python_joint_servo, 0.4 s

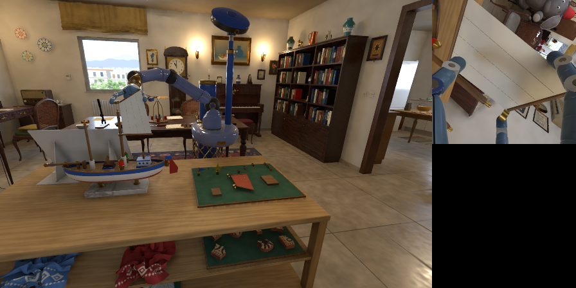R joints 98 55 74 78 -3 35 -54, 562 -443 389, 88 5 -47, 47 -5 88, 123, tips 0 -65 150, 64 32 149, -64 32 149. Torso joints 576. Base. Camera 1489 -243 507, -93 18 -31, 18 98 2
arm.servo_j([1.704, 0.956, 1.284, 1.365, -0.048, 0.619, -0.947])
arm.gripper.move(0.123)
arm.move_thumb(0.000, -0.065, 0.150)
arm.move_index(0.064, 0.032, 0.149)
arm.move_middle(-0.064, 0.032, 0.149)
torso.move(0.576)
base.move(0.000, 0.000, 0.000)

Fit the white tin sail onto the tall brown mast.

arm.servo_j([1.712, 0.974, 1.280, 1.394, -0.052, 0.593, -0.963])
arm.gripper.move(0.108)
arm.move_index(0.051, 0.030, 0.151)
arm.move_middle(-0.050, 0.029, 0.151)
